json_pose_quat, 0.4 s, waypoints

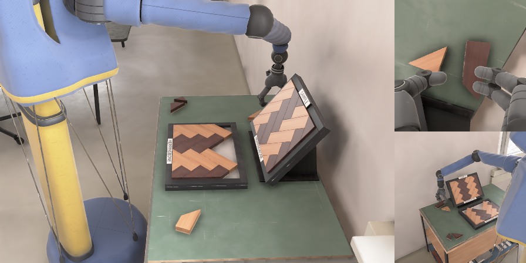R 873 -375 82, -1 2 -100, 95 -30 -2, 48, tips 0 -36 159, 15 34 160, -15 35 160. Base. Camera -470 -1571 1094, 49 67 -55, 81 -59 0
{"arm": {"position": [0.873, -0.375, 0.082], "rotation": [0.011, -0.806, -0.592, 0.000], "gripper": 0.048, "thumb": [0.000, -0.036, 0.159], "index": [0.015, 0.034, 0.160], "middle": [-0.015, 0.035, 0.160]}, "base": [0.000, 0.000, 0.000]}

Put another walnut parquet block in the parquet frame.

{"arm": {"position": [0.904, -0.387, 0.081], "rotation": [0.003, -0.813, -0.582, -0.002], "index": [0.015, 0.035, 0.161], "middle": [-0.015, 0.034, 0.161]}}
